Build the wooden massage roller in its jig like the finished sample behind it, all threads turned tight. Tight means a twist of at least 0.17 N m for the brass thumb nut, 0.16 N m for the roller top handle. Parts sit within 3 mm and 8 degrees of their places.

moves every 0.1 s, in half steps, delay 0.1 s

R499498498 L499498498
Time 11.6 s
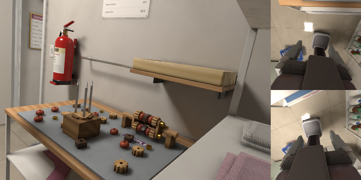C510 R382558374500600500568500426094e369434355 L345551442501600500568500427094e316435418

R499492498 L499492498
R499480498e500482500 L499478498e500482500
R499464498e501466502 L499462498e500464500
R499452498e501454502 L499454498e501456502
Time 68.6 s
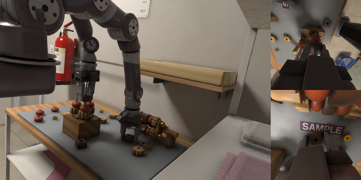C510 R506597448505599513594500465039e486476414 L455553441501600500438501421059e417439427

hold
R497490499 L497492499
R499478498500500500496 L497478499
R496452498500496500500 L497452499
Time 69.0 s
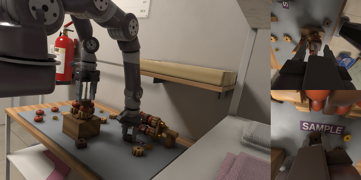C510 R506596448505599513594500465037e486475414 L455552441501600500438501421059e416437427

R492424498500488500500 L497424499
R478400500500478500500 L492408503
R464388500498470501500 L484408508
R453384502498464501500 L462424522498498501500
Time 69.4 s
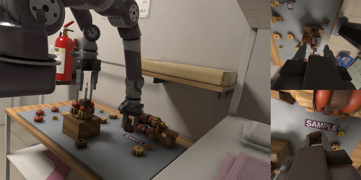C510 R504580448504599514597500475037e483458411 L454537441502600501438501421059e408427425

R443386504498458501500 L432450542498494501500
R431392505498454501500 L407482559499492503500
R424398504498452501500 L394508568501492502500
R420404505498450501500 L387530569501492502500
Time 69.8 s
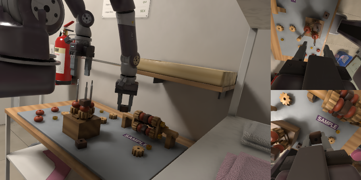C510 R492557449500599514600500505037e472439406 L440529451501600500441501419059e396422428

R417410504498448501500 L389542568501490502500
R414414504499448503500 L391552564501488502500
R407418504499450503500 L393560563501488502500
R402422504499452503500 L399568561501490502500
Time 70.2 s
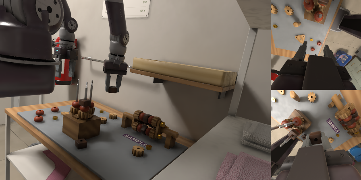C510 R475538450495599513592500540037e461426399 L418538465501600500447500415059e390425437

R398426505500452500500 L401574560503490501500
R393434505500456500500 L406580557504488502500
R392444506498462501500 L411586554504488502500
R402464504499468503500 L418594549502490503500
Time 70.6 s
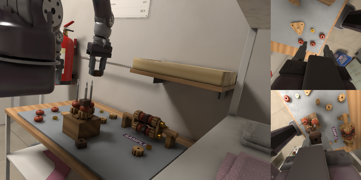C510 R454524452492599511575499567037e449419394 L398554478501600500454500411059e385436453

R417486504499476503500 L428598543501492502500
R441506501499484503500 L444594532503494501500
R468518499499490503500 L463584520
R489516498 L479564509504496502500
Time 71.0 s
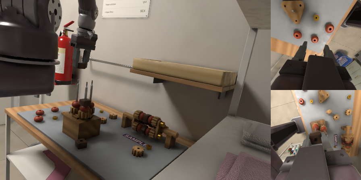C510 R439522453489599509563500577037e444419395 L385574487501600500458500409059e379452466

R499508496500498500500 L491544504
L496524498
hold
hold
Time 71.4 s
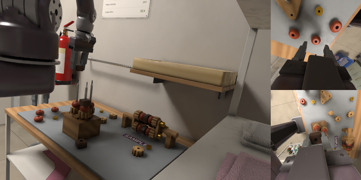C510 R438524453489599508562500578037e444420395 L383582488500600501460501409059e379458468

L499498498
hold
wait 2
R501498494 L502498496
hold
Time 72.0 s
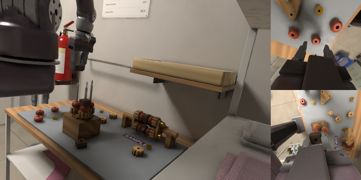C510 R438524453489599508562500578037e444420395 L383582488500600501460501409059e379458468

hold
hold
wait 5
R507504493 L501508497
R512512490 L501520497
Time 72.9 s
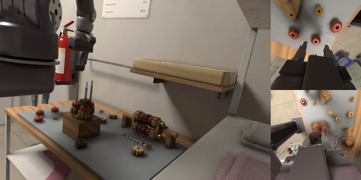C510 R438524453489599508562500578037e444420395 L383582488500600501460501409059e379459469

R514528488 L502534496
R512544490 L502540499
R507550493 L502542499
R502546496 L499536498
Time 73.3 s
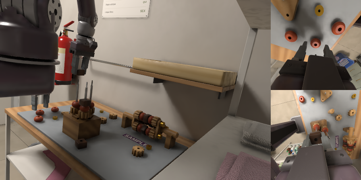C510 R441531451489599508562501578037e446423399 L383590488500600501460501409059e380466471

R499540496 L501528497
R499528496 L501518497
R499520496 L501508497
R501514497
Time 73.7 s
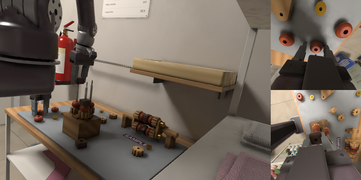C510 R441539451489599508562501578037e446427402 L383596488500600501460501409059e380471472

L501498497
hold
hold
R499506496
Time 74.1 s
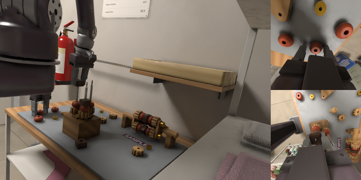C510 R441541451489599508562500578037e446428403 L383596488500600501460501409059e380471472

R499516496
R501530497
R501542497
R501546497
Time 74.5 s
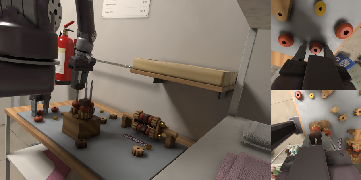C510 R441547451489599508562501578037e446432406 L383596488500600501460501409059e380471472

R501540497
R501528497
R501516497
hold
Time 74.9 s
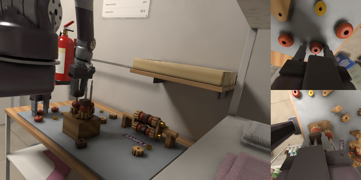C510 R441554451489599508562501578037e446436409 L383596488500600501460501409059e380471472

R501500497
hold
hold
R501498497500500500519 L499498498500500500478
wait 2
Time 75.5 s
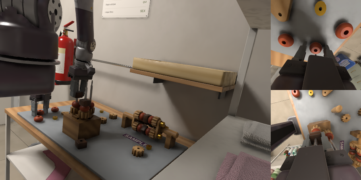C510 R441554451489599508562500578055e446436409 L383596488500600501460501409042e380471472

hold
R501490497 L501490497
R501478497 L501478497500500500497
R499454496 L506452494
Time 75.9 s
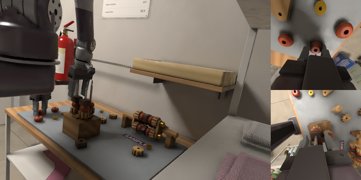C510 R441553451489599508562500578056e446435409 L383595489500600501460501409040e380469472

R501426494 L514424488
R501408490 L530402480
R497406481500502500500 L547390469
R492426462500504500500 L562388459
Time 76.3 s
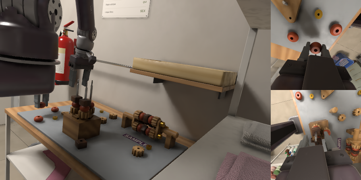C510 R441537450489599509562500578056e445424399 L387579486500600501460501408040e383452464

R489458440500504500500 L574392452
R492502419500506500500 L579398448
R499546407498508501500 L585402447
R508578411498508501500 L588408445
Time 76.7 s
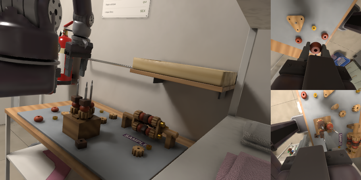C510 R439532437490599510566499575056e445419390 L402557476500600502460501409040e390434449

R519598420498510501500 L592410444
R532608436500510500500 L594414443
R542612455500510500500 L595418440
R550614470502510499500 L596422439
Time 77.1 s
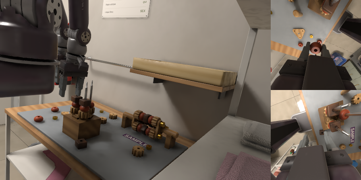C510 R444553422489599510571501571056e449433392 L421539465500600502460501409040e394423434

R554608484502510499500 L596428442499498498500
R552596495502508499500 L589438446
R543580503 L575454453
R529558507502504499500 L556472465
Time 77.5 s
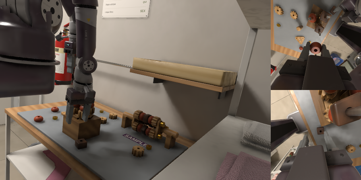C510 R455575419490599510575501566056e456453393 L440525453500600502460502408040e397419426

R517538508 L537490476
R508518504 L519500485
R501506502
hold
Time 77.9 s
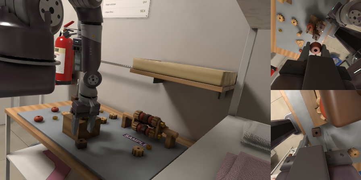C510 R458583420490599511576501565056e457459394 L447523449501600501460501408040e400420425

L499498498499500498500
hold
L499500498
hold
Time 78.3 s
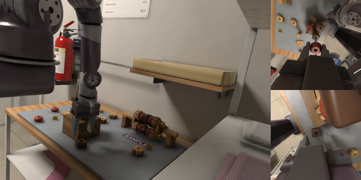C510 R458583420490599511576500565056e457459394 L447523449501600500460501408040e400420426

hold
R496498501
hold
hold
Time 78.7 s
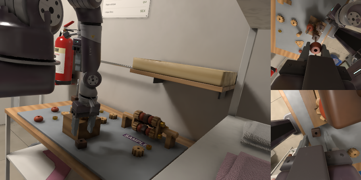C510 R458583421490599511576500565056e457459394 L447523449501600500460501408040e400420426

hold
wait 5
R500508500 L491502501
R502520499499500498500 L483510504
R501534497e505530518 L479526504e499502506
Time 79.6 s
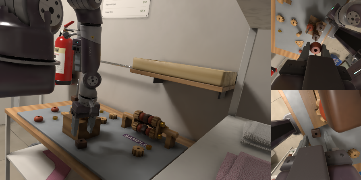C510 R458585421491599511576500565056e457461395 L445524449501600500460501408040e399420426

R499542498 L482542505
R499542498 L488548503
R499538498 L496548501
R499528498e503528508 L498540497
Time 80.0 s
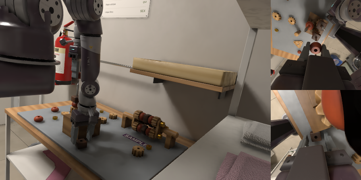C510 R458594420491599510576500565056e458469397 L443534450501600500460500408040e403424429

R499518498 L498530497
R499508498 L499520498
L500514500
R499500498 L499508498
